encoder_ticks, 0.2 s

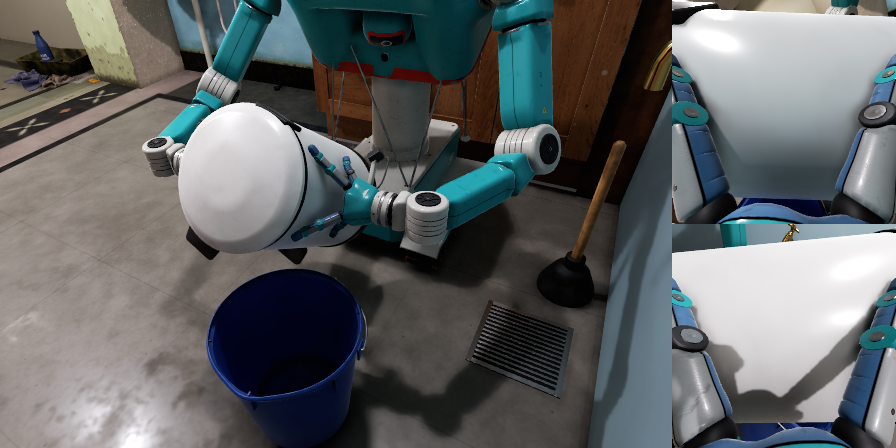R joints 50 30 -16 73 123 -75 9, 547 -101 429, -8 100 0, 98 8 -20, 126, tips 0 -105 99, 105 0 99, 0 105 99, -106 0 98. L joints 43 25 -14 85 113 -63 14, 540 63 429, 8 -100 -2, -98 -8 16, 126, tips 0 105 99, 105 0 99, 0 -104 100, -106 0 98. Torso joints 8. Camera 1060 454 871, -65 -43 -62, -51 86 -7
2617,2394,1866,2882,3445,1190,2154,126,0,-105,99,105,0,99,0,105,99,-106,0,98,2542,2332,1892,3016,3330,1331,2208,126,0,105,99,105,0,99,0,-104,100,-106,0,98,8

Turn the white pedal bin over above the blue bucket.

2653,2384,1842,2895,3454,1231,2301,126,0,-105,100,105,0,98,0,106,98,-105,0,99,2574,2368,1891,3022,3361,1328,2372,126,0,105,98,102,0,103,0,-107,96,-105,0,99,9
